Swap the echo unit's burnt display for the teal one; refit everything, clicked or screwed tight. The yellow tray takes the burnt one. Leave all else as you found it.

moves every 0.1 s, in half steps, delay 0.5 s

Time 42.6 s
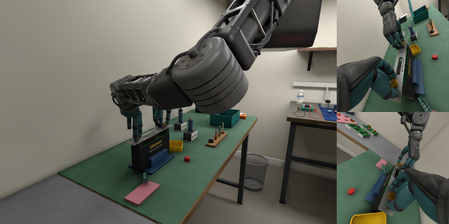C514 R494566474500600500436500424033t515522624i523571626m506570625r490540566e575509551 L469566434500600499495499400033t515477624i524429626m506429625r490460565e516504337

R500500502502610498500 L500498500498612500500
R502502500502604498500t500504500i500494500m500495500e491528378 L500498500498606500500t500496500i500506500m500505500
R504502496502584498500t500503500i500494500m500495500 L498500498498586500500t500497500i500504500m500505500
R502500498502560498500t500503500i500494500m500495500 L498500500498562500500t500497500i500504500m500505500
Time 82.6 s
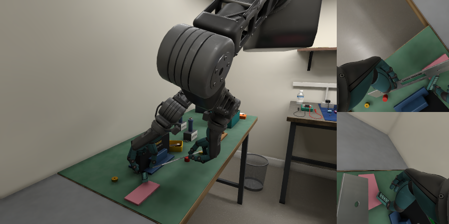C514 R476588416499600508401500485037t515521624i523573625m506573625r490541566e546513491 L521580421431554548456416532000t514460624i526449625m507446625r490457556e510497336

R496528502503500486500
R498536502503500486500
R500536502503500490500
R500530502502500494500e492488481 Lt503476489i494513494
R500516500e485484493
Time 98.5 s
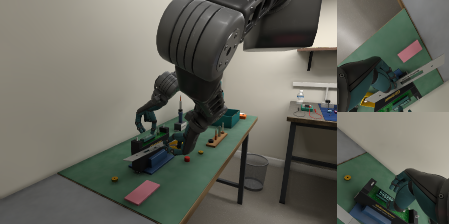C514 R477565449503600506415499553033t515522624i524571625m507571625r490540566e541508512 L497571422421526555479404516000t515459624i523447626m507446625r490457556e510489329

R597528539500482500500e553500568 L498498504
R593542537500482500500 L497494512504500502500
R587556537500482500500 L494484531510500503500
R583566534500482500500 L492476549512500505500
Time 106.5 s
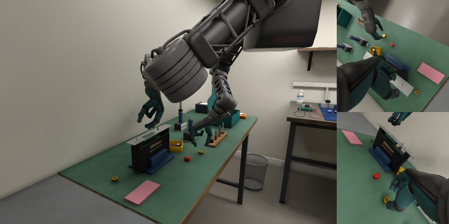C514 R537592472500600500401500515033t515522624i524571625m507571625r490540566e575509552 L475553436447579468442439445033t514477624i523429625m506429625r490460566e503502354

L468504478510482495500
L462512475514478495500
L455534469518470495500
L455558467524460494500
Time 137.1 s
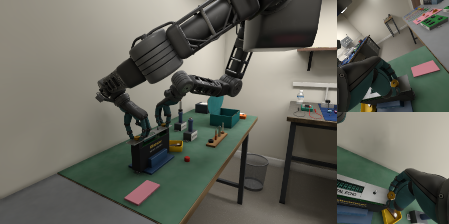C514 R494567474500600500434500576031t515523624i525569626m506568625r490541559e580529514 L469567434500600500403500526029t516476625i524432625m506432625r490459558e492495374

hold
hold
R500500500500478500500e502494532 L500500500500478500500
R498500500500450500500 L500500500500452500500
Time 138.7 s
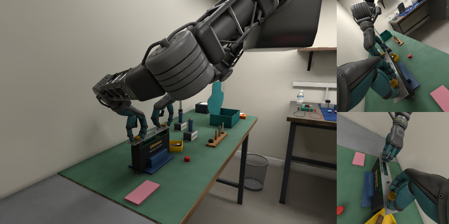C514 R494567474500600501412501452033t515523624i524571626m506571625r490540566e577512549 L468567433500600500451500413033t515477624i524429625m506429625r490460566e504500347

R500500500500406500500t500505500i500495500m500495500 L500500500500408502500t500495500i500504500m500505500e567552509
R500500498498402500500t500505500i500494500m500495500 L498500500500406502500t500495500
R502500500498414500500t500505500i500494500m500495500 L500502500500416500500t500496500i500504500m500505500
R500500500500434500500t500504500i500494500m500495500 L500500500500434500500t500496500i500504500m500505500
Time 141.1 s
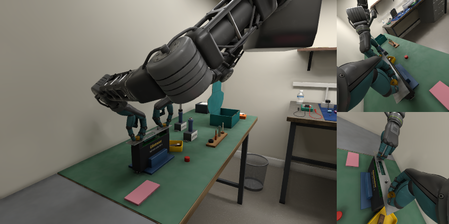C514 R494567474500600499402500480014t515531624i524560625m506560625r490542557e578512549 L468567434500600500427500432014t515468624i523439625m506440625r490458557e504502350

R500498500502548498500t502510497i499496498m500496498 L500500500500544500500t500491498i499503499m500504498
R500498500502524498500t500499500i500500499m501500500r500499500 L500500500500522500500t500501500i500500501m500499500
R500500500502494500500t500498500i500502500m500502500r500499500 L502500500498494502500t500503500i500498500m500498500
R500500500500466500500t500496500i500504500m500504500e503490542 L500500500498466502500t500504500i500496500m500496500
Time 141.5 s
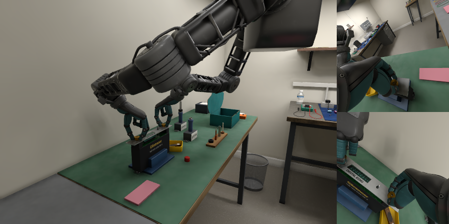C514 R494567474499600499415500552014t515531624i524560625m506560625r490542556e581525528 L468567434500600501400500498014t515469624i524439625m506440625r490457556e496499367

R500500500500436500500t500492500i500510501m500509500r500499503 L500502500500438500500t500507500i500491500m500491500r500501503
R498500500500412500500t500494500i500508500m500509500r500499505 L500502500502416500500i500493500r500503506e519512440
R502502500500398500500t500497500m500505500r500498506 L502500500502404500500i500496500r500503507
R502500498500396500500r500499506 L500500498500398500500r500501506
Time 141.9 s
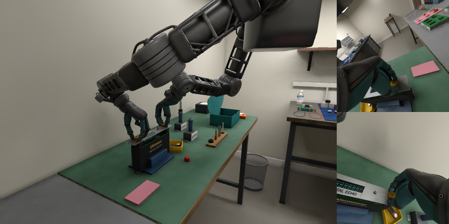C514 R493567474500600500433500574017t515529625i524561625m507561625r490542556e579528515 L468567434501600500403500525017t515471624i524438625m506439625r490457556e494497374

R502500500500394500500e484436598 L500502500500398500500t501500500m501500500r500500504
R500500500498394498500i499500500r500500503 L498502500500398500500
R500500502498398498500 L498500500500400502500r500500502
R500502498498404498500 L500500498502402502500r500500501
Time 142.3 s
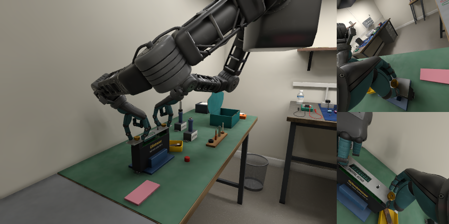C514 R493567474500600500405500532033t514522625i524570625m507571625r490541560e581525529 L469567434500600500403500476032t514477624i524430625m506430625r490459560e496499367

R500502500498410500500 L502502498502406502500
R498500502498416500500t500501500 L500500500502408500500
R500500502498418498500 L502500502502410500500e552518468
R500502500500416498500e439468491 L502500500500412500500
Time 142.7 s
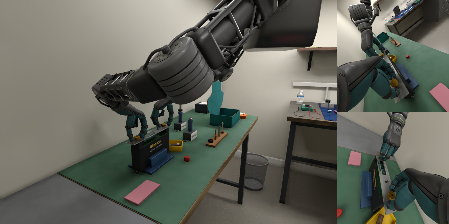C514 R494567474500600501409501458033t514522625i524570625m507571625r490540565e578512549 L468567434500600499445499416033t515478624i524430625m507429625r490460565e505502350

R500500500500410500500t500505500i500496500m500495500 L502500500500410500500t500495500i500504500m500505500e564546501
R500500500500402500500t500505500 L500500502500406502500
R502500498498404498500t500505500i500496500m500495500 L500502500500408502500t500495500i500504500m500505500
R500500498498420498500t500505500i500496500m500495500 L500500500500422502500t500496500i500504500m500505500
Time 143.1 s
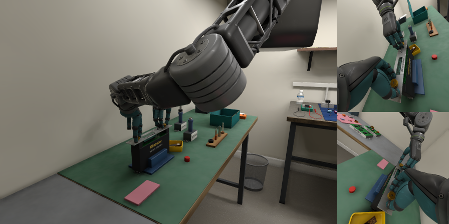C514 R494567474500600501452500412033t515523625i523570625m507571625r490540566e567499557 L468567434500600500511500401033t515478624i524430625m507429625r490460566e515502337

R498500500500444500500t500504500i500496500m500495500 L500500498500444500500t500496500i500504500m500505500
R500500500500472500500t499499500i500496500m500495500 L500500500498472500500t500496500i500504500m500505500
Ri500496500m500499500 Lt500501500i500504500m499500500
Ri500495500 L500502500t500497499i500501500m500502499
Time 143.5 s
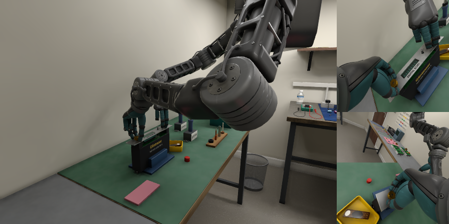C514 R493567474500600501508501400026t515526625i523567625m507567625r490540566e554495552 L469567434500600500563500422026t515474624i524433625m507433625r490460566e528511336

R500502500502500500500t499504499i500499500m500498499 L502502500500500500500t501488497i499504499m500505498r500500498
Rt500512497i499497498m499494498r500500499 Lt501483495i499506498m500508497r500500497
Rt501514496i499495498m499493498r500500497 Lr500500497
R500500500500508500500t501516495i499493497m500493497 L500500502500508498500t502484495i499508497m499508497r500500497
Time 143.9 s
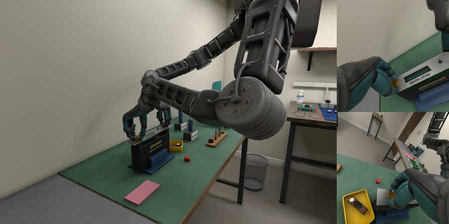C514 R493567474500600499549499413019t516528625i523562625m507562626r490540566e546495545 L468566434500600500589500455018t515471625i524437625m507438626r490460566e537520344

R500500500500530500500t502515496i499493498m500493497r500500497 L500500502500530498500r500500497
R500500500500556500500r500500497 L500502502500554500500r500500497
R500500500500582500500r500500497e554500548 L500502502500578500500
R500500500500596500500 L500500502500592500500t502482495i498508498r500499497
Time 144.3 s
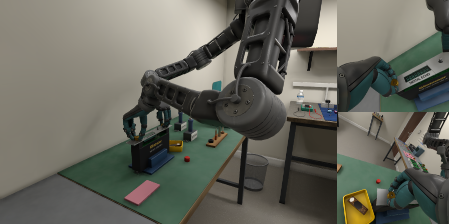C514 R493567474500600500549500413016t515529624i523561625m506560625r490540565e546495544 L468567433499600500589501455015t515469624i524438625m507439625r490460564e538520344

R500500500500594500500t501517495i499493498m500493497r500501497 L500500500502592498500t502481494m500508497
R502500500498590500500t501520494i498491497m500491496e562522525 L502502500502588498500t502479493i498510497m500509496r500499498
R500500500498584500500t502521493r500501498 L502502500500588498500r500499498
R502500500500582500500t502518494i499492497m499492496r500501498 L502502500500590498500t500479492i498511496r500499499e455492536
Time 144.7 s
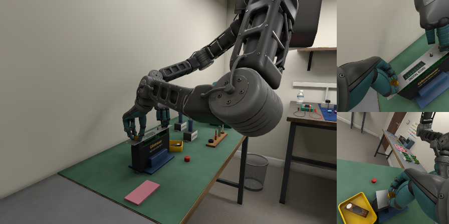C514 R493567474500600501522500403015t515530624i524561625m506560625r490540561e550495548 L468567434500600500573500432015t515469624i524438625m506440625r490460560e533516340

R500500500500584500500t503520493i499491497m499491496e555548484 L502502502500594498500r500499499
R500500500500590500500t502521493r499501499 L504502500502596500500
R500500498500596500500r499501499 L504502500500600500500
R500500498500602500500 L504500500500602500500
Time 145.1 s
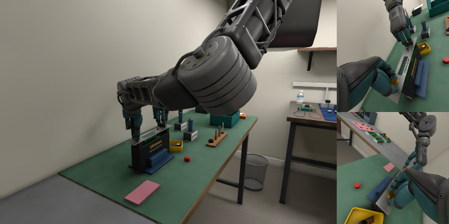C514 R493567474500600500456500410015t515530624i523560625m507560625r490541558e562497556 L468567433500600500516500401014t517468624i524438625m506441625r490459557e519504335

R500500500500606500500 L502500500500602500500
R500498500502606500500e511564405 L502500500498600500500
R498498500502606500500 L502500500498600500500
R500500498502602500500 L502500500498598500500
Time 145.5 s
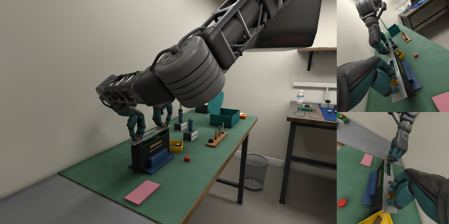C514 R494567474501600500412500452014t515531624i524560625m506560625r490542556e574506554 L468567434500600501450500413014t516468624i524438625m505440625r490457556e509502344

R500498498502586498500e483528405 L502500498498582500500
R500498498502562498500t503516495i498493498m500493497 L502500498498560500500t501484495i499508497m500506497
R500498498502536498500t501505499i499498499m500497499 L500500498498534500500t500494498i500503499m500502499
Rt500499500i500501500m500501500 Lt500501500i500499500m500499500
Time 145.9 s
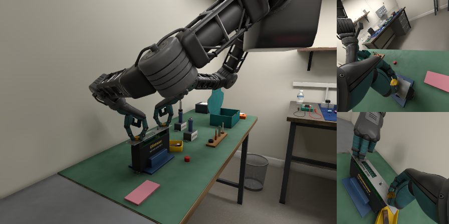C514 R494567474500600499403500525014t514530624i524560625m506560625r489543555e581521537 L468567434500600501405500470014t515468624i524438625m505440625r490457556e499501361

R498500500502484500500t500497500i500503500m500503500 L500500498500482502500t500503500i500496500m500497500
R500500500500454500500t500495500i500504500m500504500 L500500498500456502500t500504500i500495500m500495500
R500502500500426500500t500493500i500508500m500509500r500498505 L502502500500428500500t500507500i500492500m500490500r500502504
R500502500500406500500t501495500r500499505e508464602 L500502500500408500500i500495500m501491500r500501505e525516434
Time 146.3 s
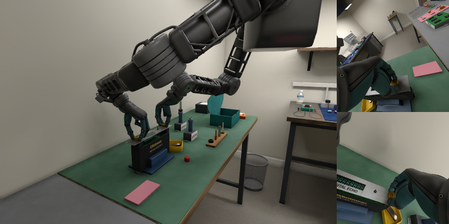C514 R494567474499600499431500572015t514530624i524561625m506560625r489543555e579527519 L468567434501600500403501522015t515469624i524439625m505440625r490457556e494497373

R500500500500396500500t501498500r500500506 L500502500500400500500t500503500m501495500r500501505
R500500500500394500500i500502500r501499505 L498502498500400500500m501499500r500501506
R502502500500396498500r501499505 L500502500500400500500r500501505
R502500500498396498500e464426581 L500502498500398502500
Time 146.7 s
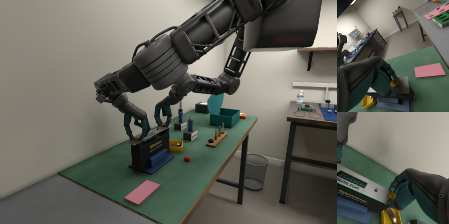C514 R493567474499600500418500558024t514526624i524565625m506564625r489543556e579527521 L468567433500600500400500504024t515473624i524434625m505435625r490458556e495498372

R500500500498400498500 L500502498500400502500
R500502502498406500500 L500502500502404502500r500500501
R500500500498414500500 L500500500502406502500
R500500502500418500500 L502500500502408500500i500499501m500501501
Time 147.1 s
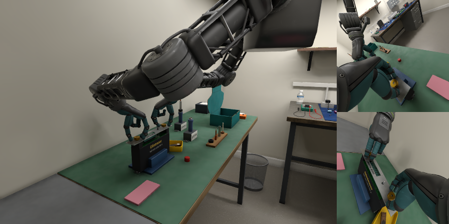C514 R493567474500600501401500487033t515522624i524571625m506571625r490541563e580518542 L468567434500600500423500437033t515477624i524430625m506429625r490460564e501502357

R498502502500418498500 L502502500502412500500e556524476
R498502500500414498500t500503500i500498500m500498500 L500502500500414500500t500498500i500501500m500502500
R500502500498408498500t500505500i500496500m500495500 L502502502500410500500t500495500i500506500m500506500e567552511
R502502498498400498500i500496500 L500502500498404500500
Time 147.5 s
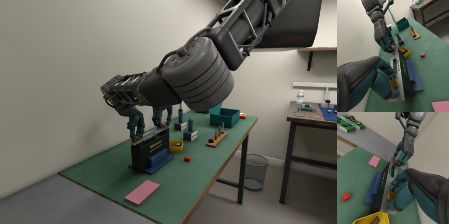C514 R494567474500600500433500426033t516522624i524571625m506571625r490541566e571503555 L468567434500600500484500401033t515478624i524430625m507429625r490460566e512503341

R502500500500410500500t499504500i500496500m500495500 L502502500500412500500t500496500i500505500m500505500
R500500500500432500500t498504500i500496500m500495500e451492458 L500502498498432502500t500496500i500506500m500506500
R500500498500458498500t499504500i500496500m500495500 L500502498498458502500t500496500i500506500m500505500
R498502498500478500500t499499500i500496500m500495500 L500502500498480500500t500501500i500506500m500501500
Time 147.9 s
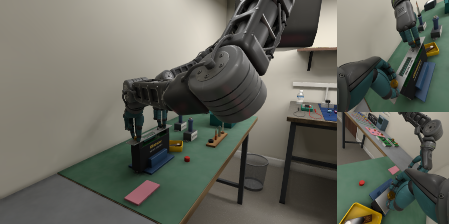C514 R493567474500600501488501401030t516524624i524570625m506570625r490541566e559495555 L468567434500600500546500411031t515476624i524431625m507431625r490460566e523507335

R500502498500508500500i500496500m501500500 L502502498500508500500t501494499i499502499m499503499r500500499
R500502500500538500500i500495500m500501500 L502502498500536500500t502486496i498505498m499506497r500500497
R500502500502568500500t499502500i500499500m500499500 L502502500498566498500t503478493i498509496m499510495
R500502502502590500500t501511498i499497499m500494498r500500499e556500552 L502502500498588498500t501480493i498511496r500500497
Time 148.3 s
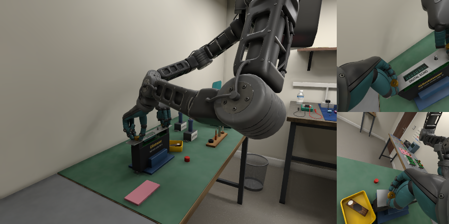C514 R494567474500600500544500410020t516529625i524564625m506563625r490541566e548494547 L468567434500600500586500450018t515471624i524438626m507438626r490460566e536519342

R500502502500598500500t502518495i498493497m500491496r500500497 L500502500500596498500t501480493i498512496m500510496r500500497
R502502500498596500500t503522493i498490496m499490495e571522533 L500502500502594498500t500480493
R502500500498590500500t503520493r500500497e579546512 L502502500502592498500t499480493m500508497r500500497
R502500500498584502500r500500497 L504502500500592500500e452484528
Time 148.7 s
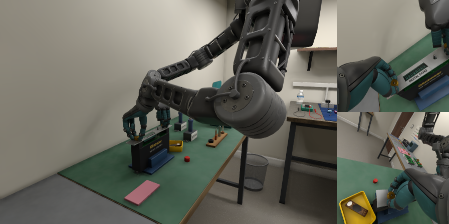C514 R493567474500600500532500405018t514527624i524560626m506562625r490541566e548494547 L468567434499600500579501439016t516469624i524438626m506439625r490460564e536518341

R500500500500584502500m500490496 L504502500500592500500t498480493r500499497
R500500498500588500500r500500497 L504502500500596498500
R500500498500594500500 L504502500500598498500t496481494r500499498
R500500500500600500500r500501497 L504502500500600500500
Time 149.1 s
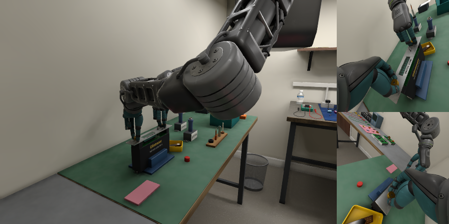C514 R493567474501600500464501407014t513531624i524560625m506560625r490541563e561496556 L468567434500600500524500403014t517469624i523438626m506442625r490460561e521506335

R500500500500604500500 L502502498498602500500t493481493i499513495r500499499
R500498500500606500500t508519494 L502502498498604500500
R500498498502608500500t510519494r499501499 L502502498498602500500t490481493i498512496m501506497r500499499
R500500498502608500500 L502502498498602500500
